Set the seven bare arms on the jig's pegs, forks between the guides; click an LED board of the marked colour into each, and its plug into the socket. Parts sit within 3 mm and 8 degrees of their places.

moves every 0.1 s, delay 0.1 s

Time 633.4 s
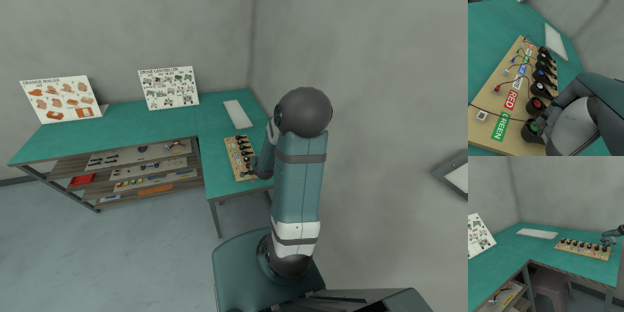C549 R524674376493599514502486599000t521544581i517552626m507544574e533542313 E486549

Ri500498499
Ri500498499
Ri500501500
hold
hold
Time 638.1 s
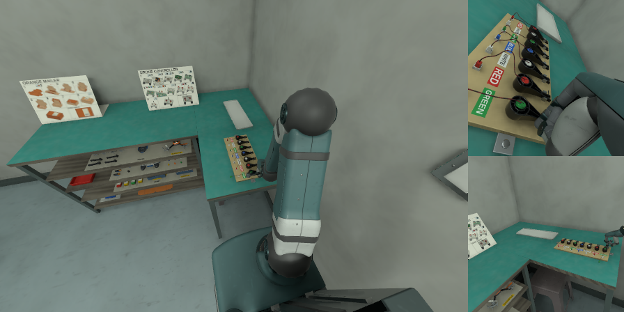C549 R533679374494599509511492599000t521544581i517548625m507544574e537544316 E486549

hold
R500499500
R500494500e500494500
R500487500e500486501
R500479500e500479500
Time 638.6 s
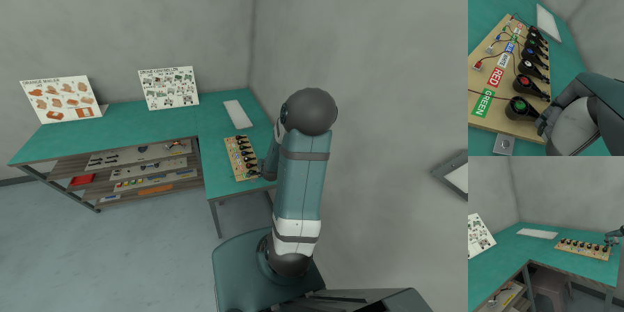C549 R533678374494599509511492599000t521544581i517548625m507544574e537544316 E486549

R500474500e500475496
R500473500e500475495
R500476500e500477497
R501479500e500479499
R501481500e500480501
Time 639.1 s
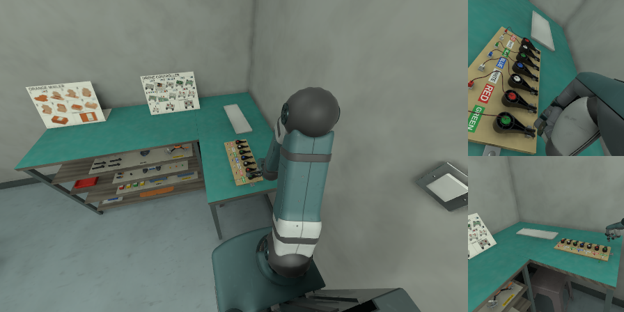C549 R533677374494599509511492599000t521544581i517548625m507544574e536542314 E486549

R500480500e500480501
R500483500e500482505
R500490500e500488507
hold
hold
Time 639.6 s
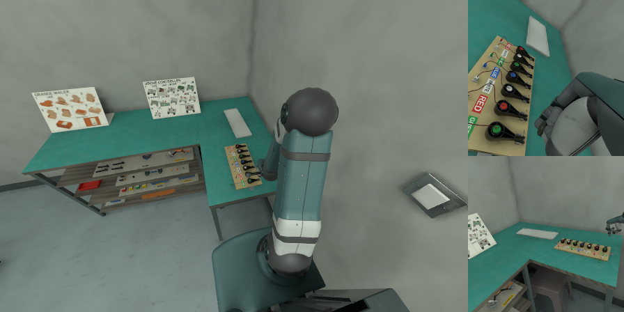C549 R534679374494599509511492599000t521544581i517548625m507544574e537544317 E486549

hold
hold
R499501500501500500500
R493511500507498500500
R486522500513496500500
